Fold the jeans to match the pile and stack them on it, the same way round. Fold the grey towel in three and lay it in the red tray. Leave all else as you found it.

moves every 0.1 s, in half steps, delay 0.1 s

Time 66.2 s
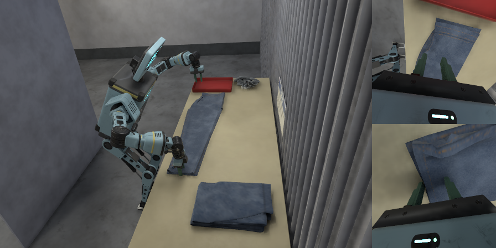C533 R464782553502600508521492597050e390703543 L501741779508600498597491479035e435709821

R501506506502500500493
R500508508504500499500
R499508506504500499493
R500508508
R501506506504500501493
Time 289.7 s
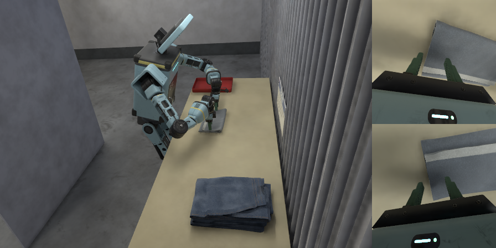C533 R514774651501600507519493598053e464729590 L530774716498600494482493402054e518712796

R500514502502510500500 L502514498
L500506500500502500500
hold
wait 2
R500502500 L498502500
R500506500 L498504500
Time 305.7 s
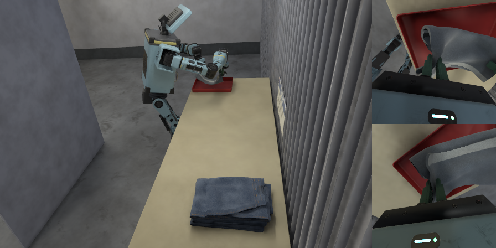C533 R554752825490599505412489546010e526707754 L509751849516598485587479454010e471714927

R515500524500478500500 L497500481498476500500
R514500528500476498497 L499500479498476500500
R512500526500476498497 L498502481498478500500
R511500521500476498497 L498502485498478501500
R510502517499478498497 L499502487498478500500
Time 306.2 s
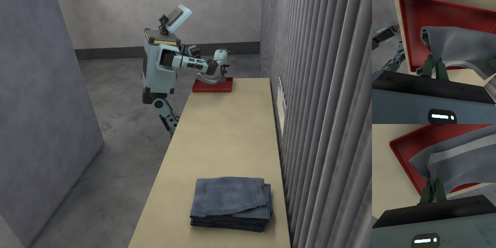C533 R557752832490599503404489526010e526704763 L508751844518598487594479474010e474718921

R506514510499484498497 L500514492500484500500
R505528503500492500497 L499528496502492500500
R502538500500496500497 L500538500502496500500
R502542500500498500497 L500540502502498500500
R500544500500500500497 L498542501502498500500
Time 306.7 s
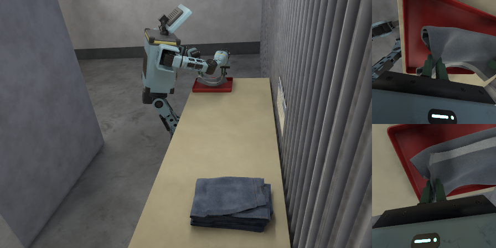C533 R558759833490599502402490519010e525705766 L508758843519598490596480482010e473721919

R500542500500500500497 L498542501
R500534500500500500497 L498534501
R500522500502498499497 L500522500502500499500
R500512500502498499497 L500512500
R500504498500500500497
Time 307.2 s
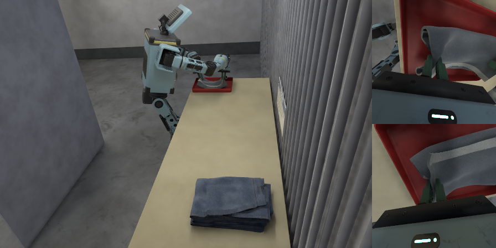C533 R558768833490599502402490519010e524709767 L508767843519598492596480481010e470724919

R500500500500500500497
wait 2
R500498500500498500497
R500500500 L500500500
R500504500500500502497 L500504500
R500512500500500502497 L500512500
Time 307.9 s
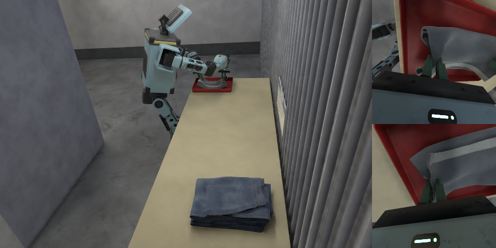C533 R558768833489599502402489519010e523709767 L508767843519598492596479481010e470724919

R500516502500498502497 L502516500500498500500
R498518501500498502497 L502518500
R498518501500500500497 L500520500
R500520500500500500497 L500522500502498500500
R502520500500498502497 L498520500
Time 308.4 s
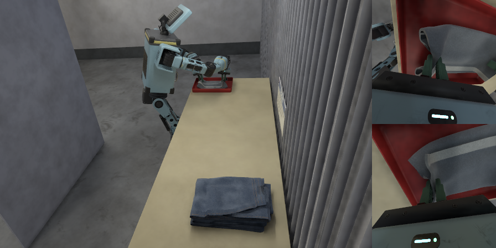C533 R558773833489599502403488519010e522711768 L508772843519598492596480482010e469726919

R504520499501498502497 L496520499502500500500
R506520499502500500497 L493518502504500501500
R506518499500500500497 L493516502
R506512499 L494512501
R506506499 L494508501501498502500
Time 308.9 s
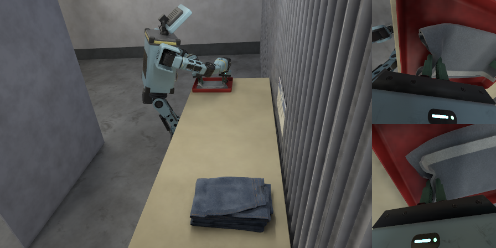C533 R559778833487599502403487519010e521712771 L507777843519598495596481482010e468727918

L496504501
R502502499
L500500500500500500500
L500500500
hold
R500500500500500500520 L500502502500500500520
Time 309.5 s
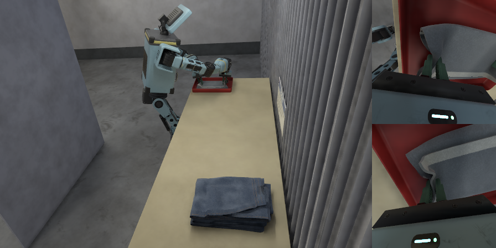C533 R560779833487599502403487519010e521712772 L506777843518598495596481482010e467728918

R502500499500500498500 L498500501
R506498499499500496500 L496498501501500502500
R506498499499500494500 L494496501
R506496499499500494500 L494496501501500502500
R507498498499500496500e505492495 L493498502501500504500
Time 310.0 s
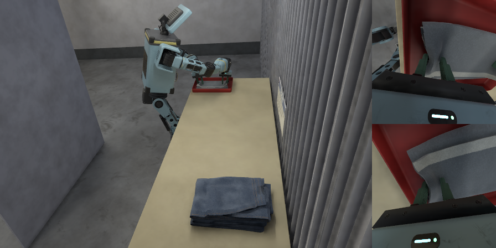C533 R561778833491600502402491519030e521712771 L505777843517598496597482481030e467728918

R509496498499500496500 L493498502
R509496498499500494500 L491496502501500502500
R511494499500500492500 L487494501501500504500
R513492499498500491500 L487494501501500504500
R513492497498500491500 L487494503501500504500
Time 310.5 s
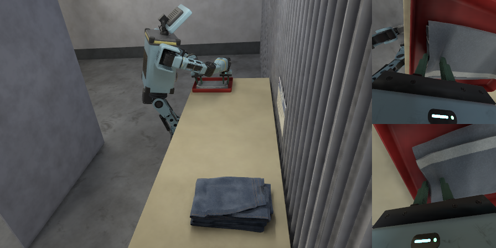C533 R564777832497600501402497519030e522711769 L502776844514599497597486481030e467728918

R511482499 L489482503
R507468498499500498500 L493468502
R504460499 L496458499e516480504
R504460499 L496458499
R504470499 L496470499
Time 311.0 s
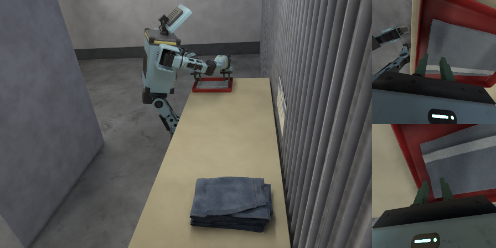C533 R566768832501600500402501519030e524707768 L500767844513599497597487481030e470724919

R500488500
hold
hold
R499484498500500500520 L501486502500498502520
R497468495500502500500 L505470505499494504500
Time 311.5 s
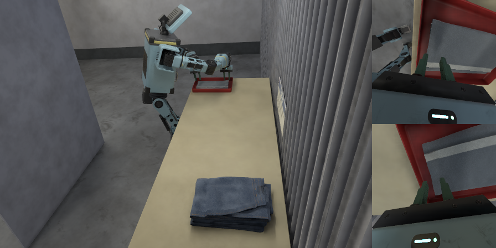C533 R566767831500600500402500519030e525706768 L500765844512599497597488481031e470724919

R492452484500504500500 L511454515499490504500e519464513
R484444471500506500500 L514448526501488504500e523446524
R480442462502506500500 L520448536501488504500e519436533
R474450455500504502500 L524452543499486504500e508442535
R470462447500502502500 L526460552501486506500
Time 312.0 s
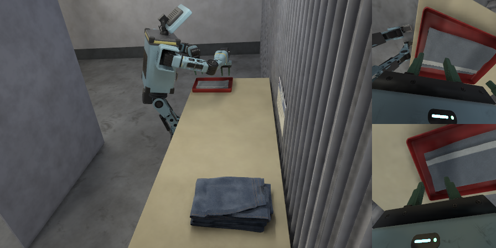C533 R563752825501600500403501523050e527703758 L504752851509600498599491491050e475713924

R469468443 L527468556501488506500
R468476439 L527476558501490504500
R468482437 L528482561501492504500
R468486437e492496432 L528484561501492504500
R469486435e488492431 L528486562501492504500
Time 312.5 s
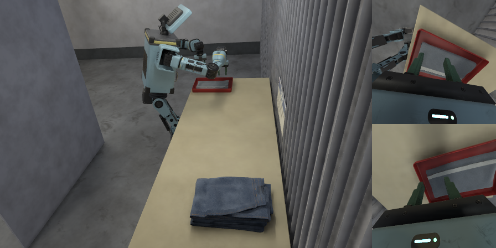C533 R554745809501600500403501524050e526703740 L511745867504600499600496501050e471705933

R467488434 L526486562501492504500
R466490436 L526488560501492502500
R466492436 L526490560501494502500
R470490437 L526490560501494502500
R476494449 L523492549501496502500
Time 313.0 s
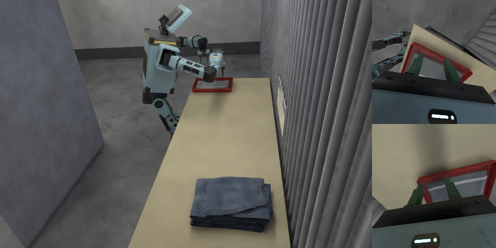C533 R544741789501600500403501524050e520701718 L519741885500600500600500509050e465699940

R482496465 L516496535501496502500
R490498481 L508498518
hold
hold
hold
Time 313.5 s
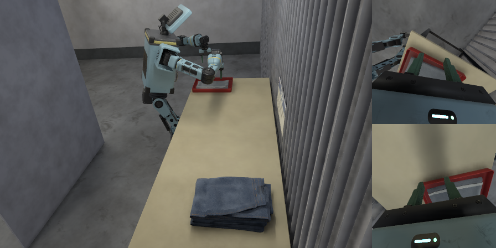C533 R542741784500600500403500524050e518701713 L522741890499600500599501511050e465698941

hold
hold
hold
hold
hold
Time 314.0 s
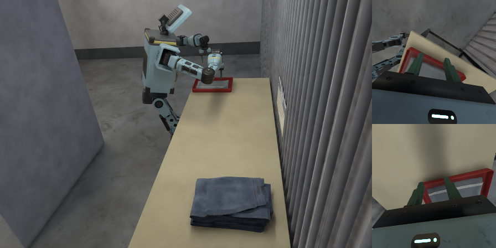C533 R542741784500600500403500524050e518701713 L522741890499600500599501511050e465698941

hold
hold
hold
hold
hold
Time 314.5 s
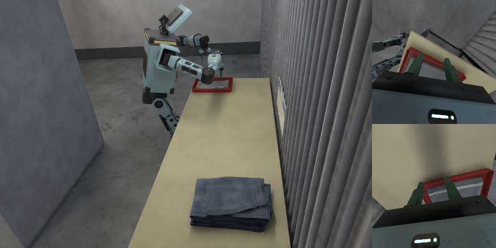C533 R542741784500600500403500524050e518701713 L522741890499600500599501511050e465698941

done
